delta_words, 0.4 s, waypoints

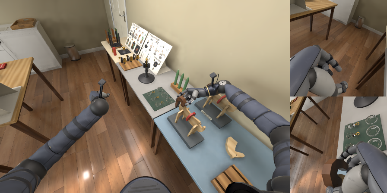R 220 501 419, -74 41 -53, -42 33 84, 41, tips 15 9 124, 15 87 126, 6 44 63, -10 42 56, -22 42 51. L -241 478 458, 23 63 75, 96 -1 -29, 13, tips 15 -27 124, 15 -66 125, 6 -44 74, -10 -41 66, -21 -39 59. Base. Camera 690, 0 74 67, 100 0 0

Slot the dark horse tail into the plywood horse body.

R down 8 tipaway 0 close 15t500517499i501482499m500500500r500500500l500500500 L right 0 tipaway 0 open 1t500500500i500501500m500500500r500500500l500500500 B500500500
